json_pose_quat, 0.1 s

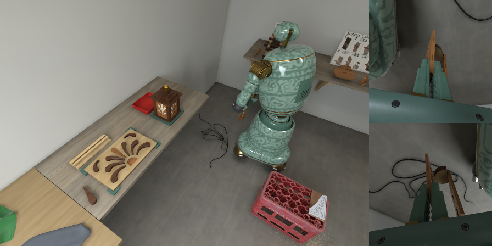R 354 -80 383, 0 25 -97, -100 5 1, 5. L 318 42 383, -2 -26 -97, 100 -4 -1, 5. Base. Camera -548 1355 1667, 57 -41 -71, -56 -83 3
{"right": {"position": [0.354, -0.080, 0.383], "rotation": [0.087, -0.683, 0.719, 0.092], "gripper": 0.005}, "left": {"position": [0.318, 0.042, 0.383], "rotation": [0.085, 0.715, 0.687, -0.098], "gripper": 0.005}, "base": [0.000, 0.000, 0.000]}

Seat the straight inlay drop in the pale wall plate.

{"right": {"position": [0.353, -0.080, 0.357], "rotation": [0.083, -0.683, 0.718, 0.100], "gripper": 0.000}, "left": {"position": [0.319, 0.043, 0.357], "rotation": [0.087, 0.715, 0.687, -0.096], "gripper": 0.000}}
